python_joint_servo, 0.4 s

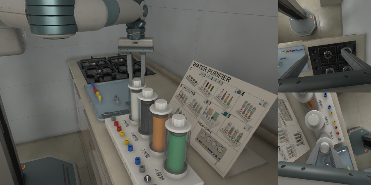R joints 89 69 -91 110 -91 88 160, 532 -433 230, 1 0 -100, -87 49 -1, 35. L joints 125 77 -90 127 -63 111 -125, 381 414 452, 0 0 -100, 0 100 0, 128. Torso joints 787. Base. Camera 239 -1180 532, 34 85 -40, 93 -38 -1
right.servo_j([1.558, 1.211, -1.589, 1.928, -1.594, 1.539, 2.801])
right.gripper.move(0.035)
left.servo_j([2.174, 1.342, -1.577, 2.208, -1.093, 1.943, -2.183])
left.gripper.move(0.128)
torso.move(0.787)
base.move(0.000, 0.000, 0.000)

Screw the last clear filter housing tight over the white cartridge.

right.servo_j([1.558, 1.212, -1.589, 1.927, -1.593, 1.540, 2.807])
right.gripper.move(0.049)
